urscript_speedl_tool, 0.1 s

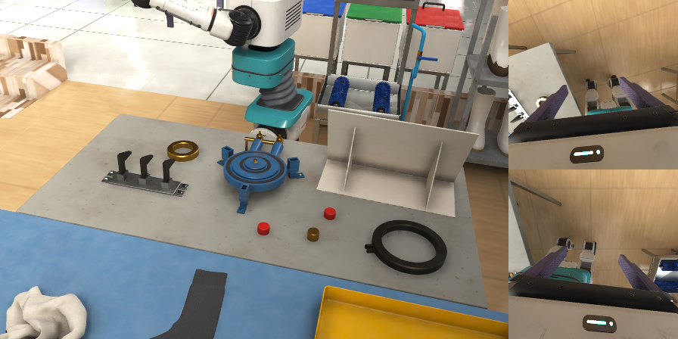R -88 631 2069, 0 100 0, 39 0 92, 128. L -267 585 1907, 0 100 0, 39 0 92, 128. Base. Camera 1722, 2 55 83, 100 -3 0

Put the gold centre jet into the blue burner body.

speedl(in_tool([0.000, 0.000, 0.000, 0.00, 0.00, 0.00]), a=5) # right
rq_move(0) # right
speedl(in_tool([0.002, -0.005, -0.007, 0.00, 0.00, 0.00]), a=5) # left
rq_move(0) # left
set_base([-0.263, -0.004, 0.52])
